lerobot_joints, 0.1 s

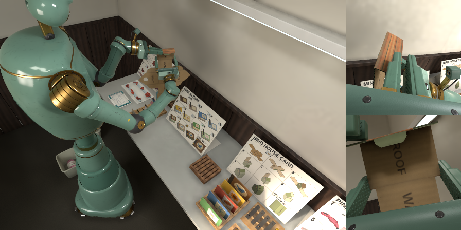R joints 38 7 -36 67 -48 56 58, 537 50 1350, 22 87 44, 97 -25 1, 97. L joints 25 -8 -32 127 11 -92 40, 491 25 1416, 95 -25 -20, -25 -97 -2, 8. Torso joints 606. Base. Camera 59 -878 1981, 36 59 -72, 89 -46 6
{"right_j1.pos": 38.4, "right_j2.pos": 7.2, "right_j3.pos": -36.5, "right_j4.pos": 67.1, "right_j5.pos": -48.1, "right_j6.pos": 56.2, "right_j7.pos": 57.8, "right_grip.pos": 88, "left_j1.pos": 24.7, "left_j2.pos": -7.9, "left_j3.pos": -31.5, "left_j4.pos": 127.4, "left_j5.pos": 11.2, "left_j6.pos": -91.6, "left_j7.pos": 40.0, "left_grip.pos": 8, "t1.pos": 606.3, "forward.pos": 0.0, "left.pos": 0.0, "turn_left.pos": 0.0}

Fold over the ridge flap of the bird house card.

{"right_j1.pos": 38.4, "right_j2.pos": 7.1, "right_j3.pos": -36.5, "right_j4.pos": 67.2, "right_j5.pos": -48.1, "right_j6.pos": 56.1, "right_j7.pos": 57.9, "right_grip.pos": 79, "left_j1.pos": 23.4, "left_j2.pos": -5.9, "left_j3.pos": -31.5, "left_j4.pos": 127.5, "left_j5.pos": 11.0, "left_j6.pos": -89.1, "left_j7.pos": 40.0, "left_grip.pos": 8, "t1.pos": 606.2, "forward.pos": -0.1, "left.pos": 0.0, "turn_left.pos": 0.0}
